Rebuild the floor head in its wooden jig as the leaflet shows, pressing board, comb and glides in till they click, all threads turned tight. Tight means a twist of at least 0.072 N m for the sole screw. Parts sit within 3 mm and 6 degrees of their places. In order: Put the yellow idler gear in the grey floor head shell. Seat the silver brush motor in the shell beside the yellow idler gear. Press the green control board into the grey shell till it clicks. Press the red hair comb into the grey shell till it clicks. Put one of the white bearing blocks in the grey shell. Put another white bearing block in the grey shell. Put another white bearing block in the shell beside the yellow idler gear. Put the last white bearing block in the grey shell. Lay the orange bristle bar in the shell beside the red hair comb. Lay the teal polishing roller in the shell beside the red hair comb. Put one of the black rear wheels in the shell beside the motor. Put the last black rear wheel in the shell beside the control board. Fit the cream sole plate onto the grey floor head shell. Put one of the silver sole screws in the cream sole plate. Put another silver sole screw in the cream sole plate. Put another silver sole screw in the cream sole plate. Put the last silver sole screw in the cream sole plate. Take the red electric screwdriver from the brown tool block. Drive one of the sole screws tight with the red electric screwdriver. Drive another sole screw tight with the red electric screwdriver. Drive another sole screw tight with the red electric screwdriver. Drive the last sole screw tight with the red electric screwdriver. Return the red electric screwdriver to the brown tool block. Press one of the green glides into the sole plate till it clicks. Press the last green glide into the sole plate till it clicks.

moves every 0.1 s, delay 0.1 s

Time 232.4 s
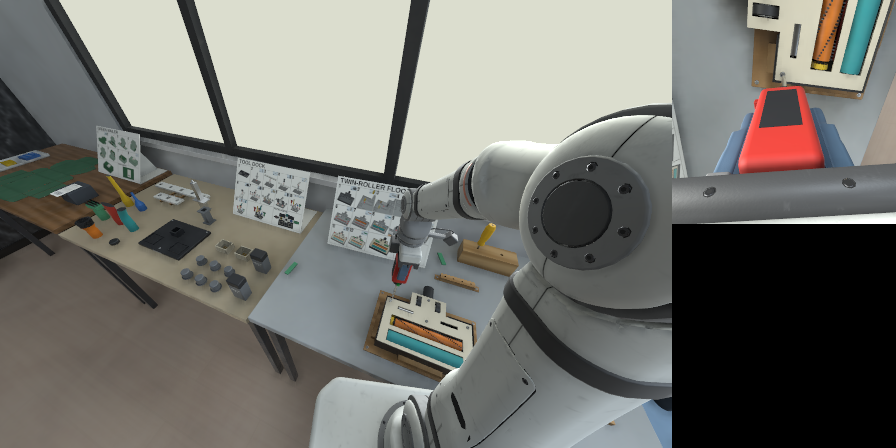C541 R547627347500600500483500401042e543514271

hold
R500505501500499500500
R500510502
R500511502
R500508500
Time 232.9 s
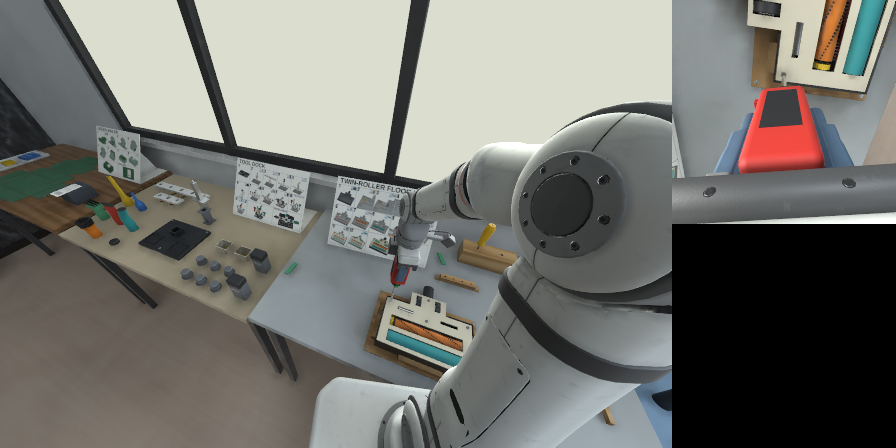C541 R547630348500600500484500401042e543514273

R500507499
R500507500
R500508500
hold
R500508500
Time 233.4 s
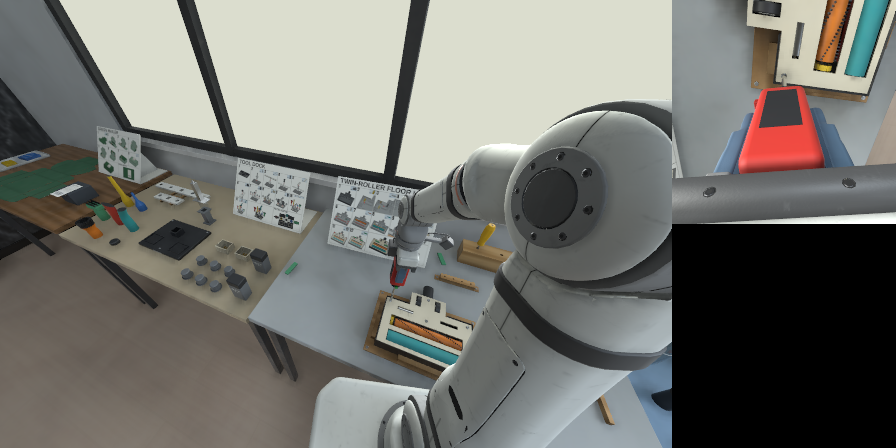C541 R547631348500600500484500401042e543514276

hold
hold
R500508500
hold
R500508500
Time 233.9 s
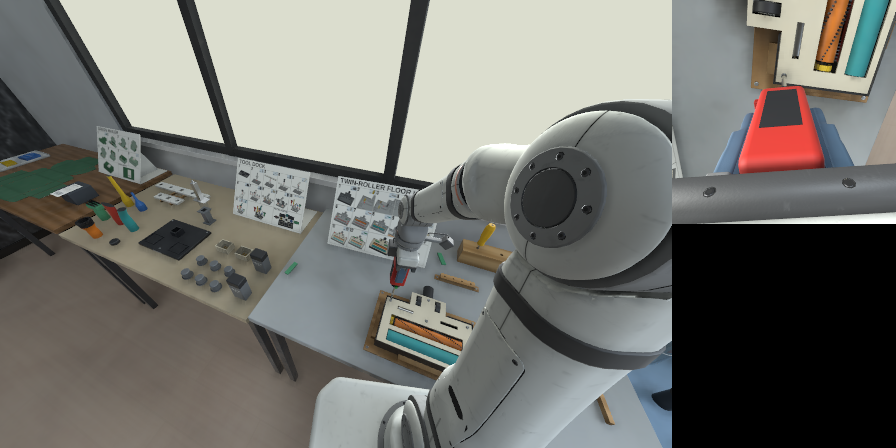C541 R547631348500600500484500401042e543514276

hold
R500508500
hold
hold
R500508500
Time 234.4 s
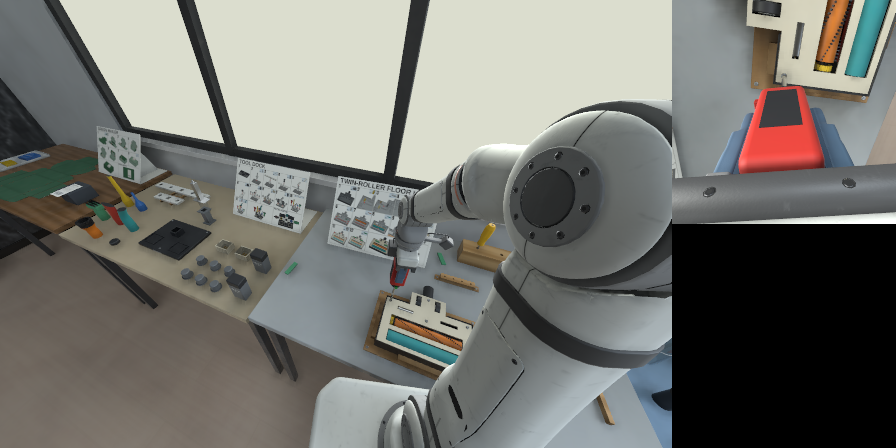C541 R547632348500600500484500401042e543515276

hold
hold
hold
hold
R500508500
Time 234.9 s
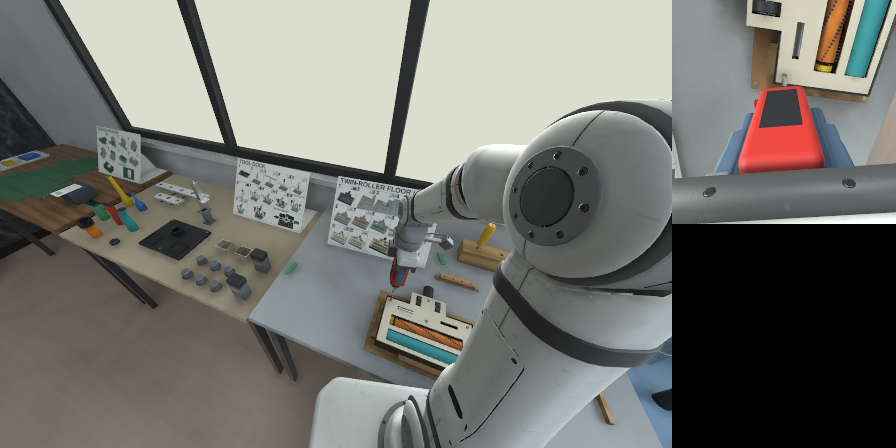C541 R547632348500600500484500401042e543515276

hold
hold
hold
hold
hold
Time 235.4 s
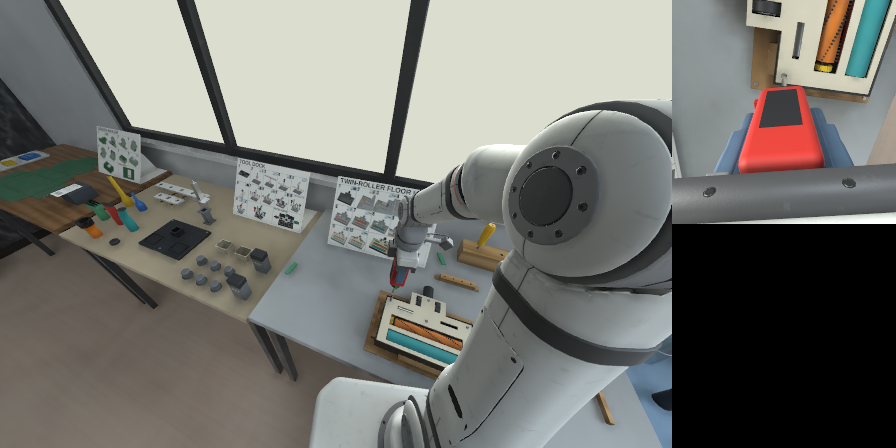C541 R547632348500600500484500401042e543515276

hold
R500507500
hold
R500507500
hold
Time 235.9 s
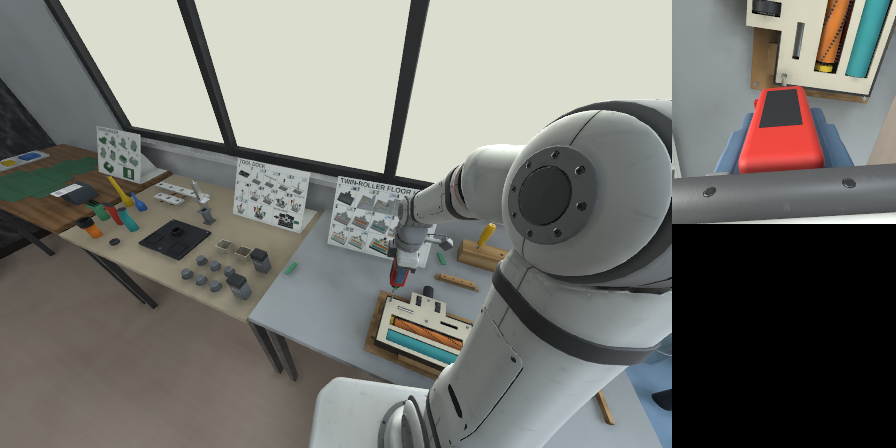C541 R547632348500600500484500401042e543515276

hold
hold
hold
R500506500
hold
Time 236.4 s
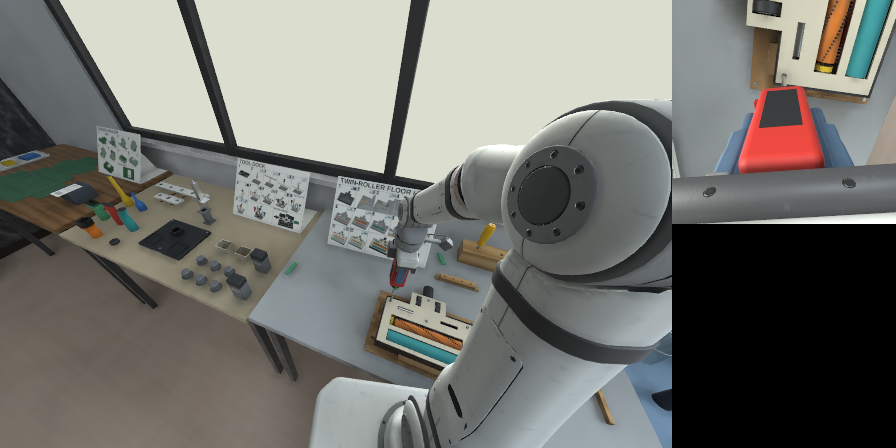C541 R547633348500600500485500401042e543515277

hold
hold
hold
hold
hold
R500503500
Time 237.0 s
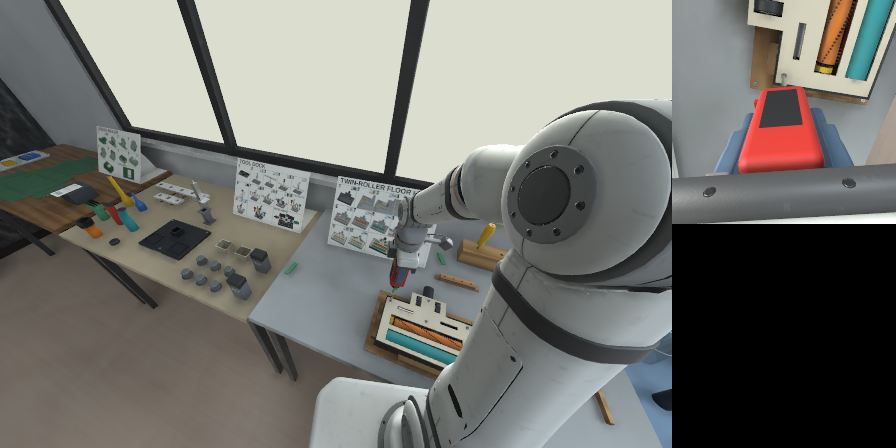C541 R547633348500600500486500401042e543515277

R500501500501500501500
R500500500501497501500
R500499500500495500500
R500497500500496500500
R501494500
